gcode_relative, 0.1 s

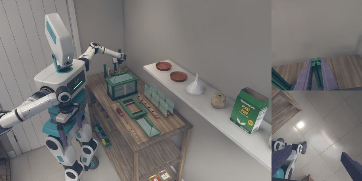R 320 -349 342, 0 0 -100, 0 -100 0, 128. L 28 860 142, -60 56 -57, 68 73 0, 20. Base. Camera 888 -999 1159, -26 79 -56, 95 32 0

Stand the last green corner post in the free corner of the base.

T2 G91 G1 X0.2 Y-0.2 Z-2.4 A0.0 B0.0 C0.0 S0.4
